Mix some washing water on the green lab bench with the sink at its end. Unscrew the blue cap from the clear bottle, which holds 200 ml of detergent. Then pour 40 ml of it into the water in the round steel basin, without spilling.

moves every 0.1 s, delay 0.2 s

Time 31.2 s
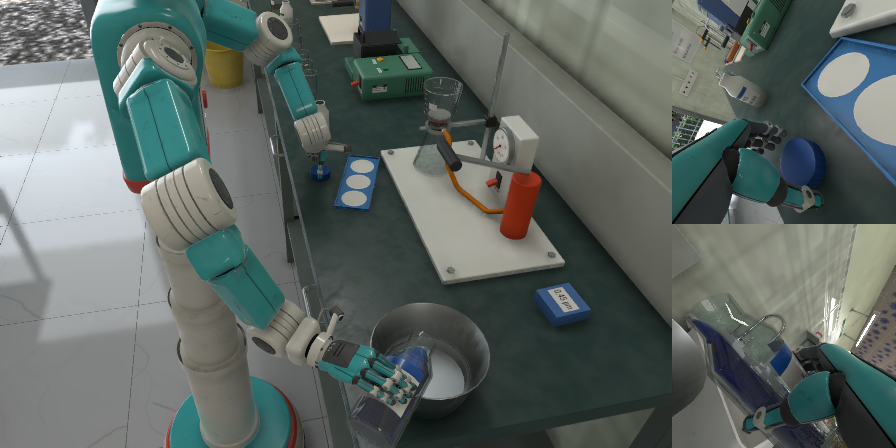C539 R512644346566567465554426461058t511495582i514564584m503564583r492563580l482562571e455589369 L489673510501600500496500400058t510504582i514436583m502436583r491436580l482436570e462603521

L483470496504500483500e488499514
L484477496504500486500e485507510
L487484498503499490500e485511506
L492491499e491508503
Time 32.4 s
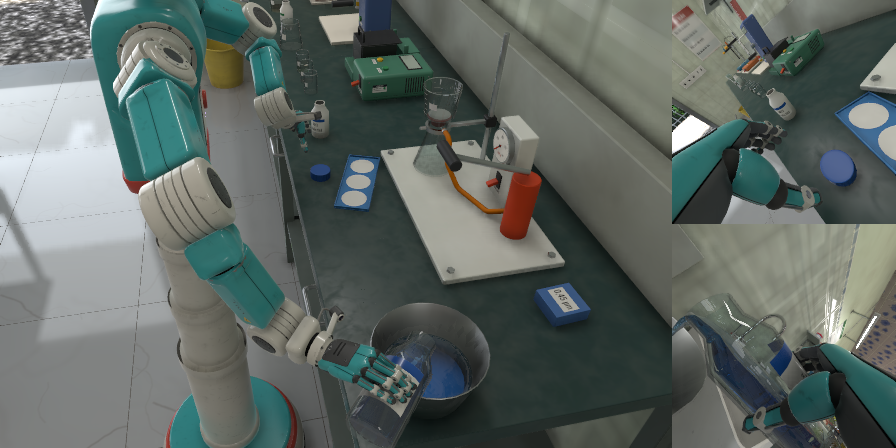C539 R512644346565567465555426461058t511495582i514564584m503564583r492563580l482562571e455589369 L481654508530595507498508400056t510502582i514436583m502436583r491436580l481436570e453603531

hold
hold
hold
hold
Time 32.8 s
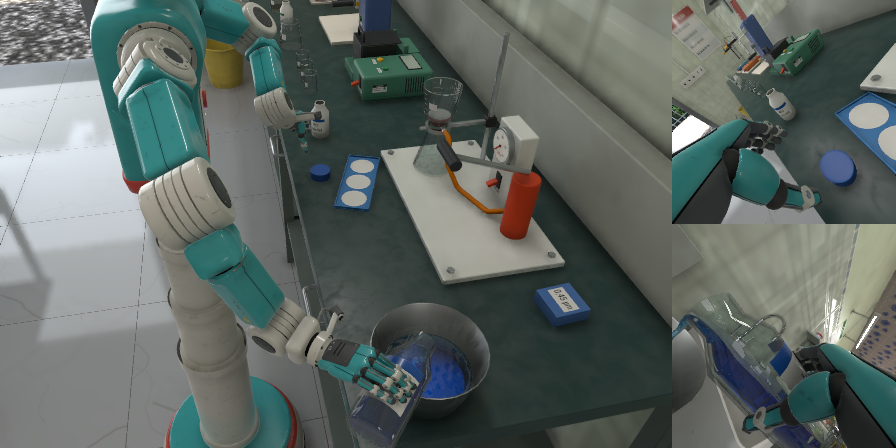C539 R512644346565567465555426461058t511495582i514564584m503564583r492563580l482562571e455589369 L481655508530595507498508400056t510502582i514436583m502436583r491436580l481436570e453603531

hold
hold
hold
hold
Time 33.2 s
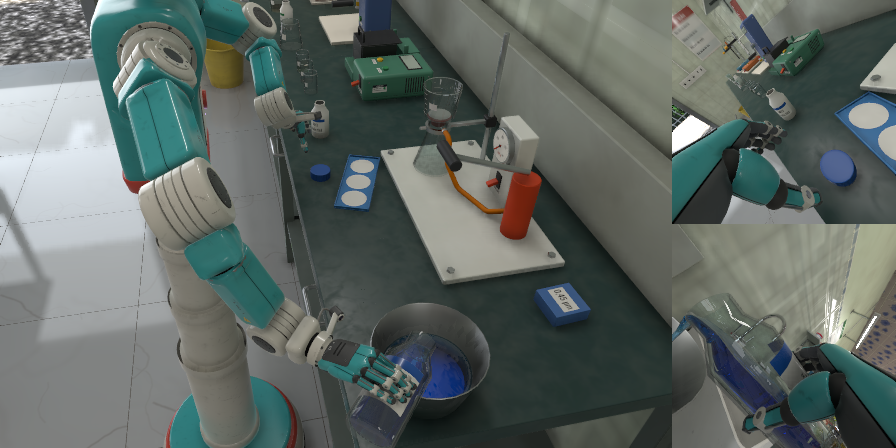C539 R512644346565567465555426461058t511495582i514564584m503564583r492563580l482562571e455589369 L481655508530595507498508400056t510502582i514436583m502436583r491436580l481436570e453603531

hold
hold
hold
hold
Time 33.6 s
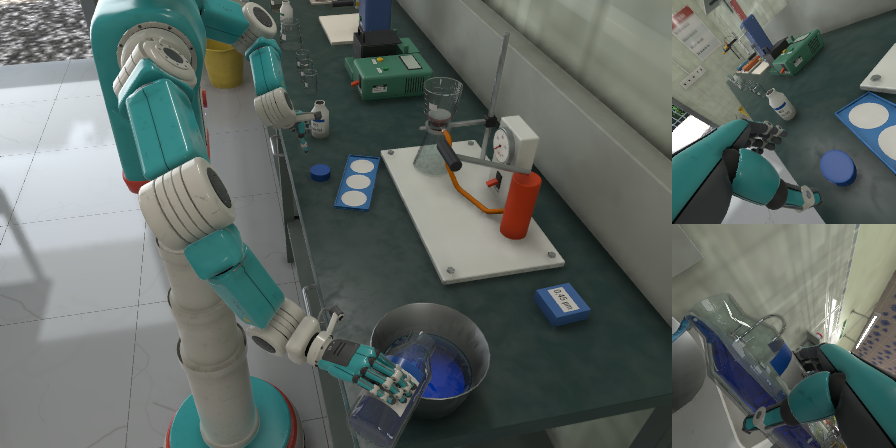C539 R512644346565567465555426461058t511495582i514564584m503564583r492563580l482562571e455589369 L481655508530595507498508400056t510502582i514436583m502436583r491436580l481436570e453603531

hold
hold
hold
hold
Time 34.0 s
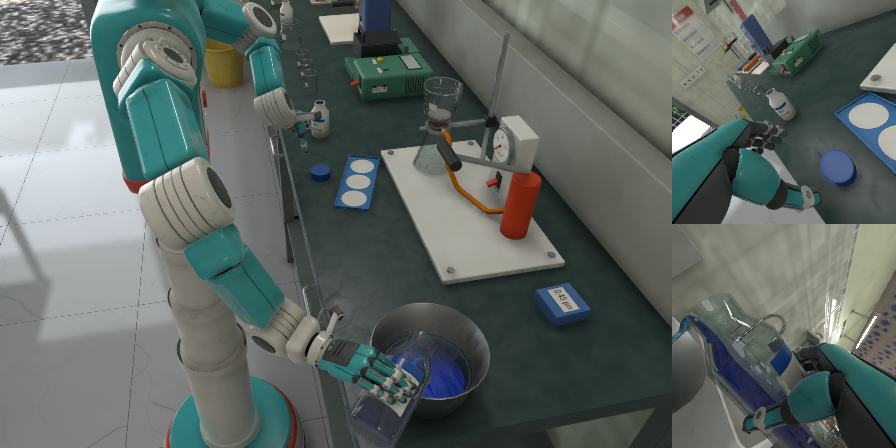C539 R512644346565567465555426461058t511495582i514564584m503564583r492563580l482562571e455589369 L481655508530595507498508400056t510502582i514436583m502436583r491436580l481436570e453603531

hold
hold
hold
hold
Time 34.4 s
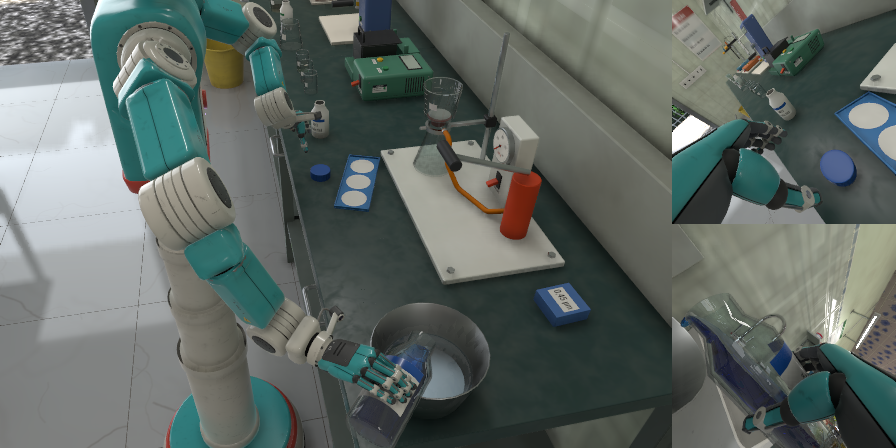C539 R512644346565567465555426461058t511495582i514564584m503564583r492563580l482562571e455589369 L481655508530595507498508400056t510502582i514436583m502436583r491436580l481436570e453603531

hold
hold
hold
hold
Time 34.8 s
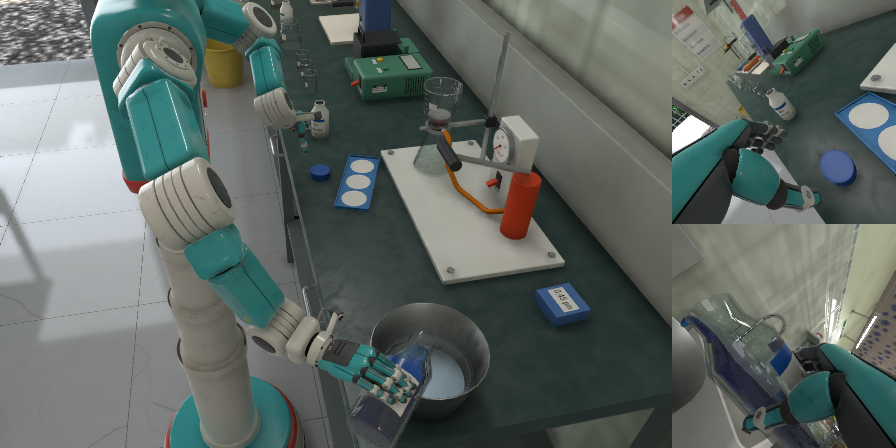C539 R512644346565567465555426461058t511495582i514564584m503564583r492563580l482562571e455589369 L481655508530595507498508400056t510502582i514436583m502436583r491436580l481436570e453603531

hold
hold
hold
hold
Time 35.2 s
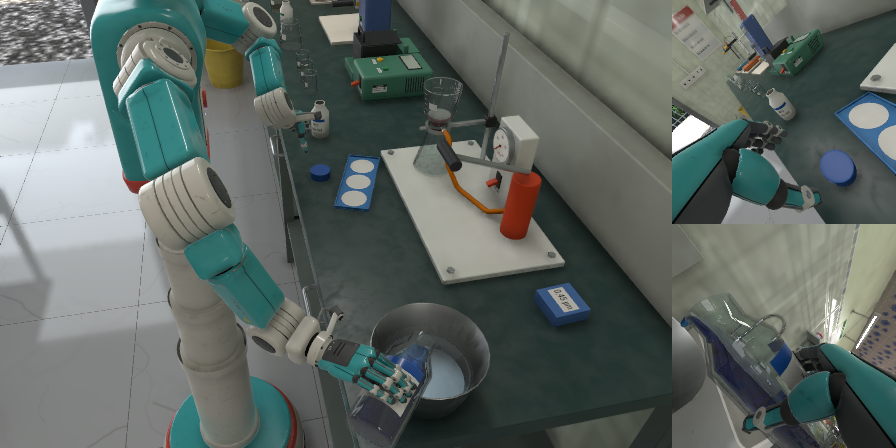C539 R512644346565567465555426461058t511495582i514564584m503564583r492563580l482562571e455589369 L481655508530595507498508400056t510502582i514436583m502436583r491436580l481436570e453603531

hold
hold
hold
hold
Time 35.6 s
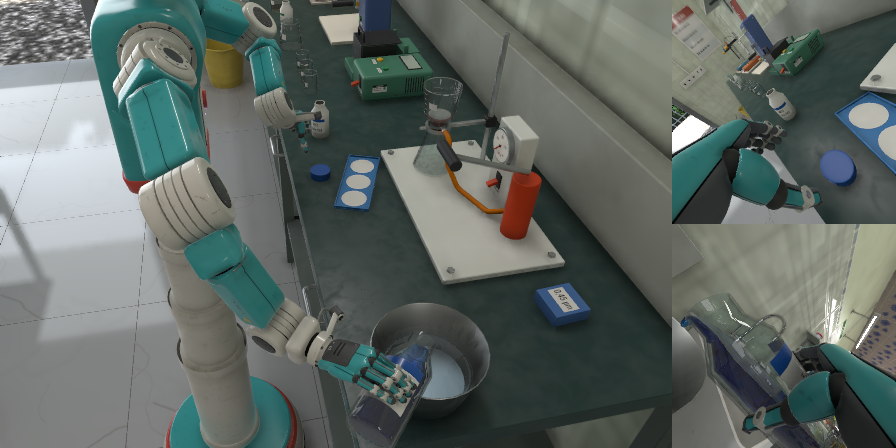C539 R512644346565567465555426461058t511495582i514564584m503564583r492563580l482562571e455589369 L481655508530595507498508400056t510502582i514436583m502436583r491436580l481436570e453603531

hold
hold
R498500500503500498500
R498502500507500495500
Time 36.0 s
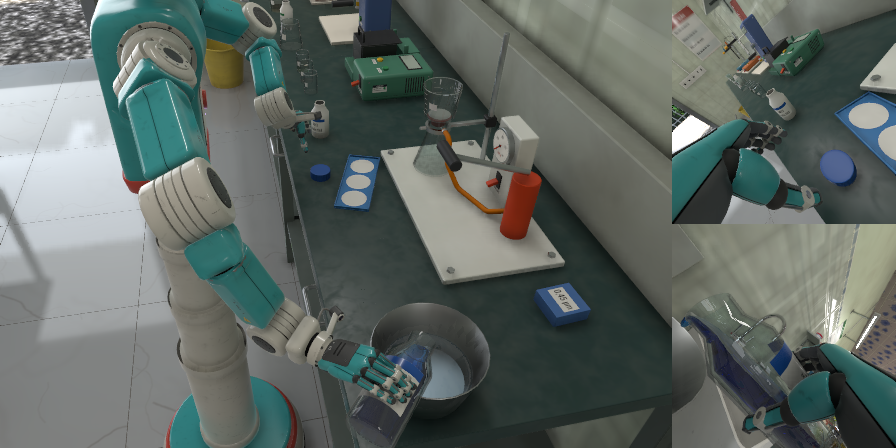C539 R512644346565567465555426461058t511495582i514564584m503564583r492563580l482562571e455589369 L481655508530595507498508400056t510502582i514436583m502436583r491436580l481436570e453603531

R498504500512500493500
R497505499516499491500
R497505500517499490500
R498504501517500489500
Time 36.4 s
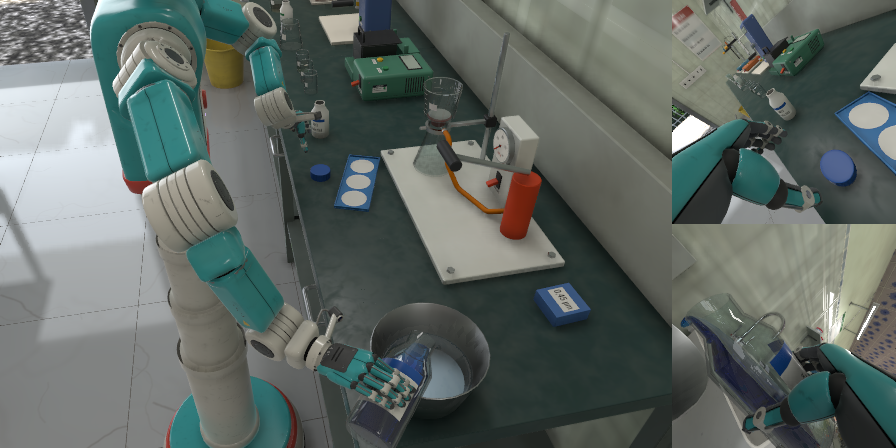C539 R512645346569566471551427454058t511495582i514564584m503564583r492563580l482562571e455590370 L481655508530595507498508400056t510502582i514436583m502436583r491436580l481436570e453603531

R499503502517500489500e507509506
R499501505517499490500
R498493514517496493500
R496485524516492496500
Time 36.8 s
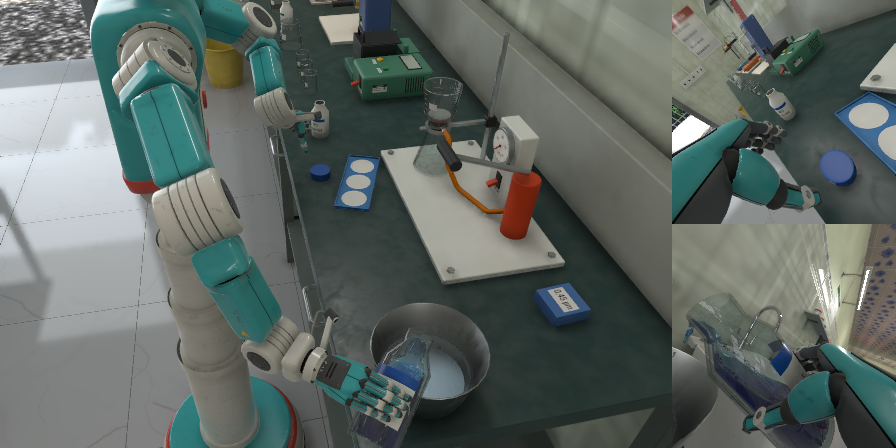C539 R512648346581558490539435435058t511495582i514564584m503564583r492563580l482562571e457594372 L481654508530595507498508400056t510502582i514436583m502436583r491436580l481436570e453603531

R495479530516490497500
R494478533516489497500
R493478536516488497500
R494480537515487498500
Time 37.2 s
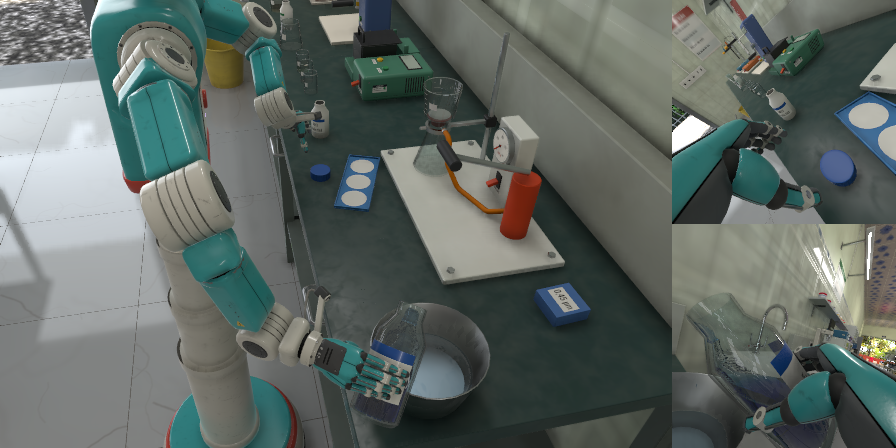C539 R511643355584553509542447426058t511496582i514564583m503564583r492563580l482562571e453588369 L481655508530595507498508400056t510502582i514436583m502436583r491436580l481436570e453603531

R494484538515487498500
R494489539516488497500
R493496540516488498500
R493502540516488498500
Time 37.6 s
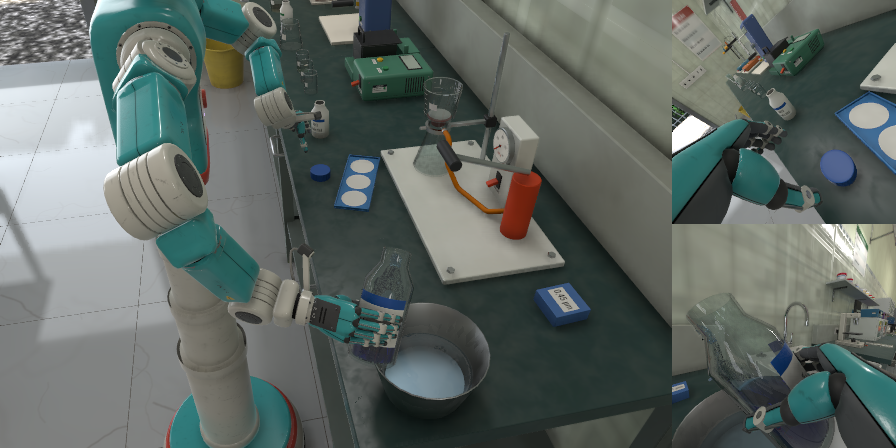C539 R509635373581543538555465424058t511496582i514564583m503564583r492563580l482562571e448582366 L481655508530595507498508400056t510502582i514436583m502436583r491436580l481436570e453603531

R494509539516488498500
R494515537516488497500
R494520535516488497500
R495524533515488498500e523528517
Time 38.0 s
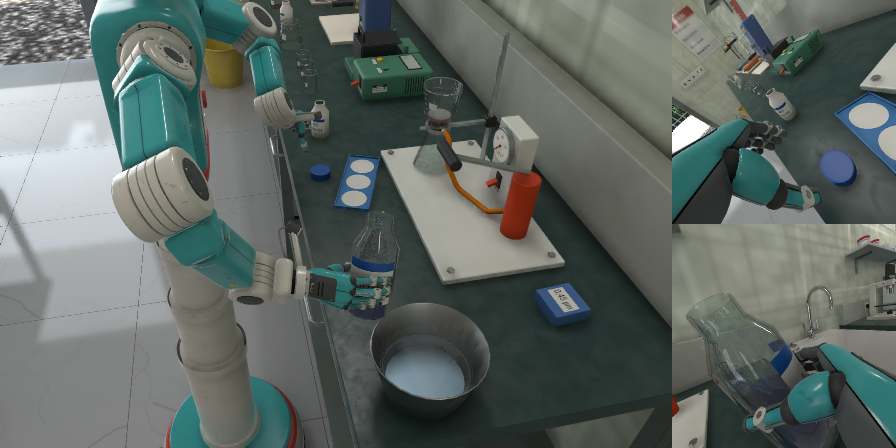C539 R508636388575531558565479427058t511496582i514564583m503564583r492563580l482562571e450585367 L481655508530595507498508400056t510502582i514436583m502436583r491436580l481436570e453603531

R495527532515488498500
R496528531515488498500
R495529529512491499500
R495529526509494499500
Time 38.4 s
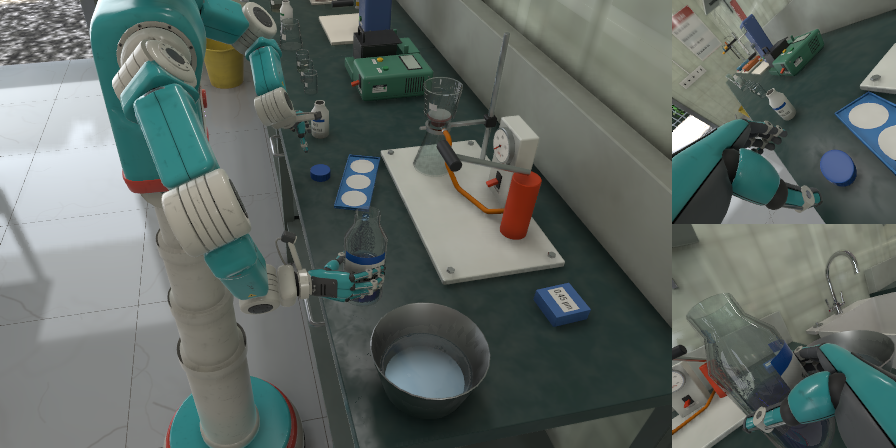C539 R506645403564512576577491436058t511496582i514564583m503564583r492564580l482562571e459597374 L481655508530595507498508400056t510502582i514436583m502436583r491436580l481436570e454603531

R496525519505497499500
R497520513
R498516507
R499513503
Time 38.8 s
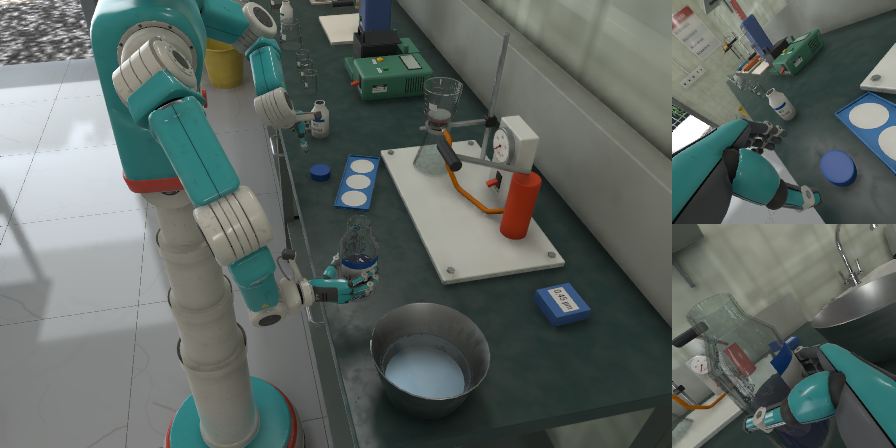C539 R505657413556500583583498444058t510496582i514564583m503564583r492564580l482562571e462610384 L481655508530595507498508400056t510502582i514436583m502436583r491436580l481436570e453603531

R499509501
R499506500
hold
hold
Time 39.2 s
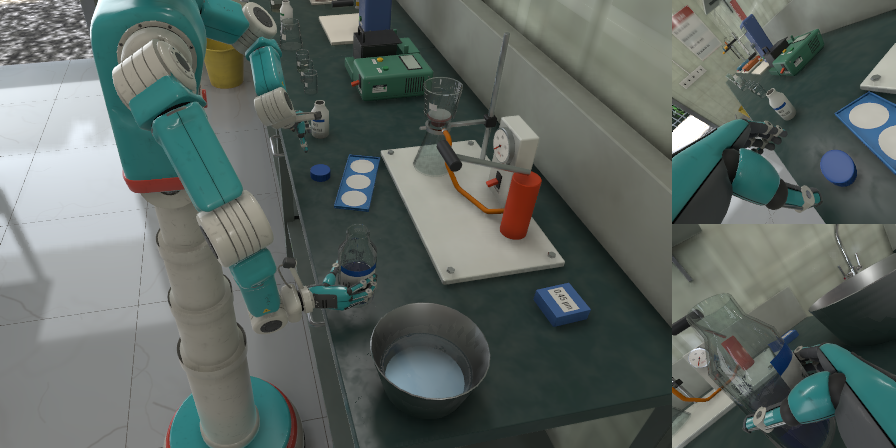C539 R504663415556500583583498444058t510496582i514564583m503564583r492564580l482562571e462616390 L481655508530595507498508400056t510502582i514436583m502436583r491436580l481436570e454603531

R499499501
hold
hold
hold
